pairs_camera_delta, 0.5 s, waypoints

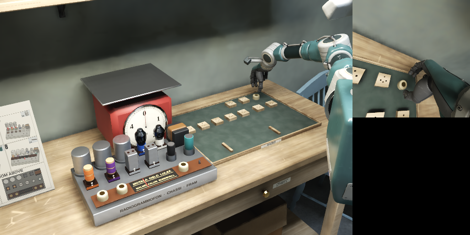R 373 -141 1670, 4 87 49, -17 -48 86, 46, tips 15 16 124, 23 77 125, 7 78 125, -10 40 66, -22 39 60. Base. Camera 779, -3 -87 -49

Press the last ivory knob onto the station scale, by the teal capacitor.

position x=-1 y=+26 z=+13 grip=-1 thumb thumb_x=+0 thumb_y=+1 thumb_z=+0 index index_x=+0 index_y=-1 index_z=+0 middle middle_x=+0 middle_y=-1 middle_z=+0 ring ring_x=+0 ring_y=+0 ring_z=+0 little little_x=+0 little_y=+0 little_z=+0 | base forward=+0 left=+0 turn_left=+0.0
